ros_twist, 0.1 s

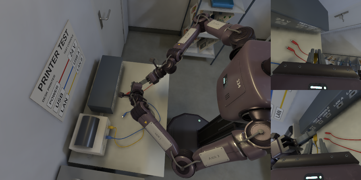R 540 -95 156, 74 31 -59, -20 -74 -64, 23. L 583 -85 149, 28 -78 -57, -16 -62 77, 12. Base. Camera 491 409 1027, 7 -47 -88, -99 -15 0

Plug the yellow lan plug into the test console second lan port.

right_twist: {linear: {x: 0.043, y: 0.022, z: -0.032}, angular: {x: 0.00, y: 0.00, z: 0.00}}
right_gripper: {position: 0.023}
left_twist: {linear: {x: 0.000, y: 0.000, z: 0.000}, angular: {x: 0.00, y: 0.00, z: 0.00}}
left_gripper: {position: 0.000}
cmd_vel: {linear: {x: 0.000, y: 0.000}, angular: {z: 0.00}}
